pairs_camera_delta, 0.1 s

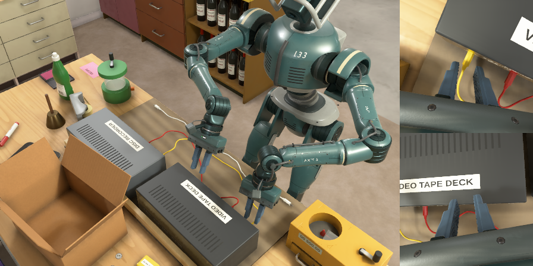R -4 109 1322, -29 92 28, -78 -39 49, 24. L 160 255 1267, -18 88 45, -81 -39 43, 24. Base. Camera 1133, -2 -74 -68

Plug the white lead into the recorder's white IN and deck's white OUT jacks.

R: position x=-15 y=-33 z=+34 rotation rx=+0.8 ry=+8.0 rz=+5.4 | L: position x=+9 y=-15 z=-2 rotation rx=+0.5 ry=-5.5 rz=-5.1 | base forward=+0 left=+0 turn_left=+0.0
